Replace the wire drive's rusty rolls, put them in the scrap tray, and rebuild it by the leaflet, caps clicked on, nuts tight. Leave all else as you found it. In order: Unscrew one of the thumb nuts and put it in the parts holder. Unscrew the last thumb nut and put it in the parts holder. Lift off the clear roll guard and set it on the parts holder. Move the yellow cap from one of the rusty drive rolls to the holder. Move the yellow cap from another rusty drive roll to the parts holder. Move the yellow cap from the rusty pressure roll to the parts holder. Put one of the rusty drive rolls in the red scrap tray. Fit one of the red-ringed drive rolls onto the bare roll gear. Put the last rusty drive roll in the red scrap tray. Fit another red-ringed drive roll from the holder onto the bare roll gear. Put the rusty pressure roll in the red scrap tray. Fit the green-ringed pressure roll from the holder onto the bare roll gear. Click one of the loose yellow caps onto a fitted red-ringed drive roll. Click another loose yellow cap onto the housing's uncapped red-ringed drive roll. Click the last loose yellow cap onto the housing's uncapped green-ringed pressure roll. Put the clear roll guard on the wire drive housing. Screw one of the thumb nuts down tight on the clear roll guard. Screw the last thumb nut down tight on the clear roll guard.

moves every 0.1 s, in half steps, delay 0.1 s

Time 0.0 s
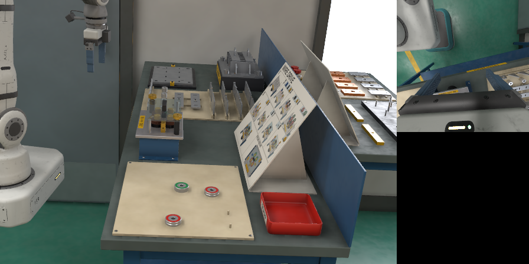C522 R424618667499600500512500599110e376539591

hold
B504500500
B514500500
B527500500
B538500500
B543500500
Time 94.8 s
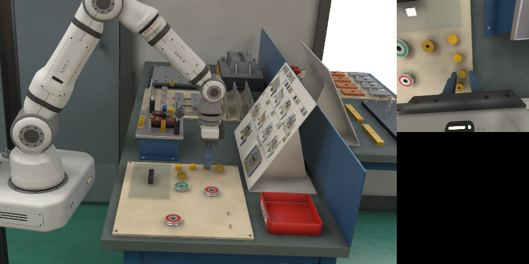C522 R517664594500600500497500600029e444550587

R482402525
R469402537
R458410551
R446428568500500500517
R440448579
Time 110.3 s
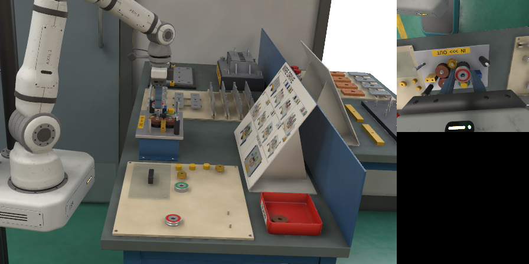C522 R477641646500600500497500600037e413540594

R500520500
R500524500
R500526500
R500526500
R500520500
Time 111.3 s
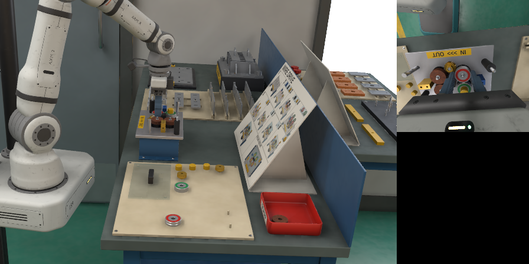C522 R477648646500600500497500600037e416541597

hold
hold
R500496500
R500488500
R499476499
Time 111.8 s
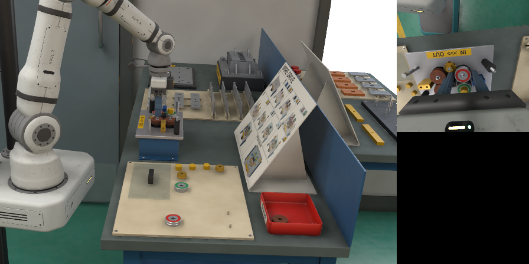C522 R477648646500600500497500600045e416541597

R499468496
R500464489
R502474470
R504488449
R503500436
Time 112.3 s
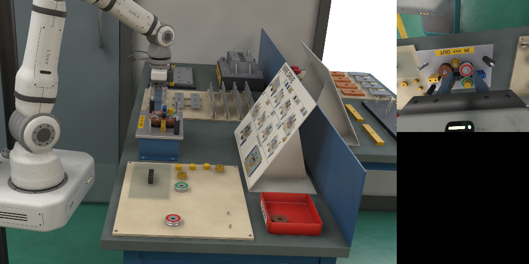C522 R477641642500600500497500600045e412540593

R503506439
R501518458
R501530477
R500532492
R500526497
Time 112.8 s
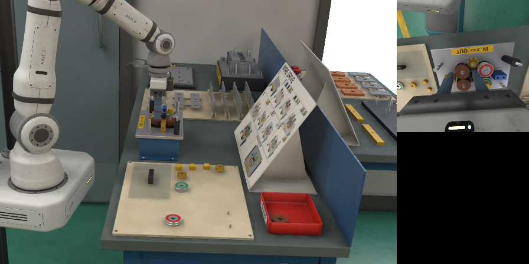C522 R478645631500600500497500600045e410539589

hold
R500504500
hold
R500500500500500500460
R500500500500500500460
R500500500500500500460
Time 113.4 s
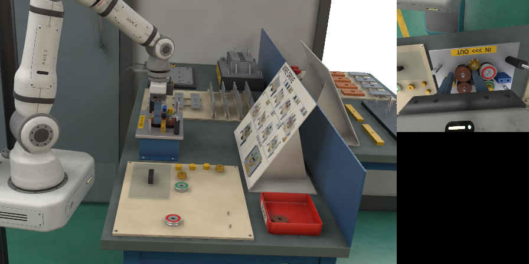C522 R478648631500600500497500600043e411540590

R500500500500500500461
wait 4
R500488500
R500476500
R500456500
R503442497
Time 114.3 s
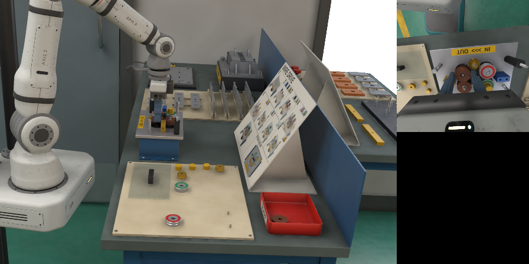C522 R478646631500600500497500600038e410539589

R513436485
R526440469
R546460447
R565484429
R578502417
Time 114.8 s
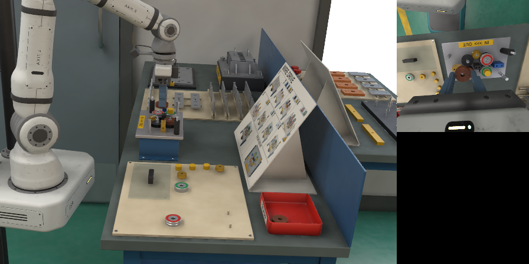C522 R483632625500600501497499600038e406539586

R581508411
R581508411
R581508411
R583508410
R583510410
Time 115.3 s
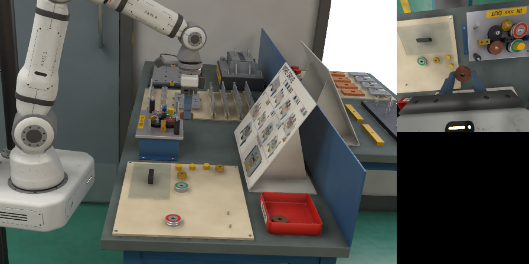C522 R502633604500600501497499600038e418541586

R581510411
R581510411
R583508410
R583508410
R581510411
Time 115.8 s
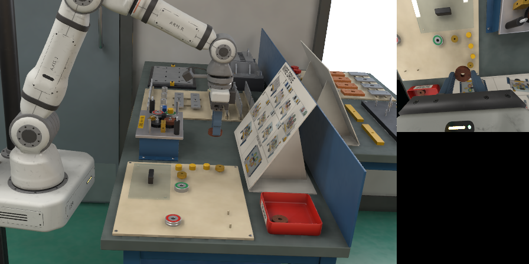C522 R523635581500600501497499600038e436546582

R581510411
R581510411
R583510413
R583514413
R578520414
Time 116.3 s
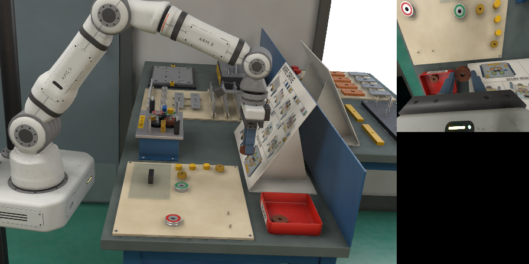C522 R543638559500600501497499600038e455557573

R568542424
R557562438
R539572460
R523570478
R509552492
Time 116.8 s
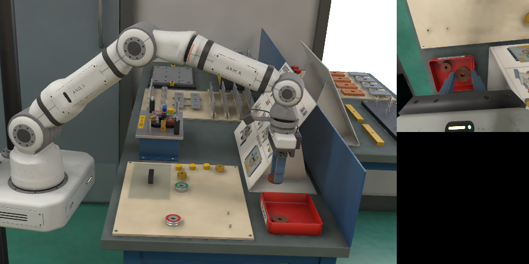C522 R559649541500600501497499600038e471573564

R503534497
R500516500
hold
hold
hold
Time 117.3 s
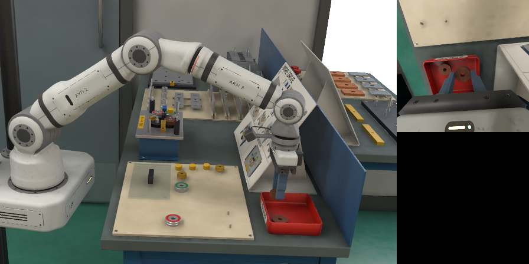C522 R561657540500600500497500600038e474576563

hold
R499510499
R499526499
R499542499
R500548500
R500540500
R500528500
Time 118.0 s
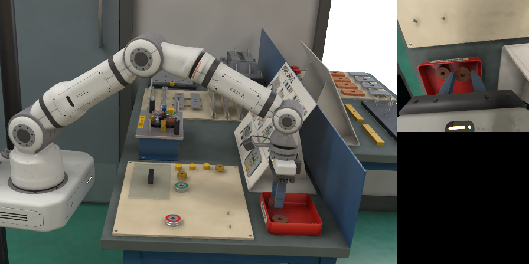C522 R560665540500600500497500600038e475578562

R500514500
hold
hold
R500502500499500501510
R500502500499500501508
